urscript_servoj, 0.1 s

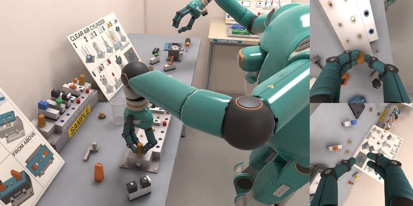R joints 17 67 25 117 92 -78 -20, 455 -355 1074, 59 48 -65, 41 51 75, 26, tips 0 -22 145, 12 21 147, -12 21 147. L joints 67 75 -54 100 -92 89 -163, 462 339 914, -2 0 -100, -92 39 2, 8, tips 0 14 144, 12 -12 146, -12 -12 146. Torso joints 472. Base. Camera 293 911 1438, 18 -83 -53, -98 -21 0
servoj([0.2909, 1.1726, 0.4355, 2.0334, 1.6045, -1.3610, -0.3573]) # right
rq_move(203) # right
set_thumb([0.000, -0.022, 0.145]) # right
set_index([0.012, 0.021, 0.147]) # right
set_middle([-0.012, 0.021, 0.147]) # right
servoj([1.1655, 1.3157, -0.9511, 1.7529, -1.6076, 1.5452, -2.8529]) # left
rq_move(238) # left
set_thumb([0.000, 0.014, 0.144]) # left
set_index([0.012, -0.012, 0.146]) # left
set_middle([-0.012, -0.012, 0.146]) # left
set_torso([0.472])
set_base([0.000, 0.000, 0.0000])

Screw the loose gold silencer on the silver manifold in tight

set_thumb([0.000, -0.021, 0.145]) # right
set_middle([-0.012, 0.020, 0.147]) # right
servoj([1.1672, 1.3127, -0.9513, 1.7461, -1.6029, 1.5505, -2.8382]) # left
rq_move(255) # left
set_thumb([0.000, 0.007, 0.142]) # left
set_index([0.012, -0.007, 0.144]) # left
set_middle([-0.012, -0.007, 0.144]) # left
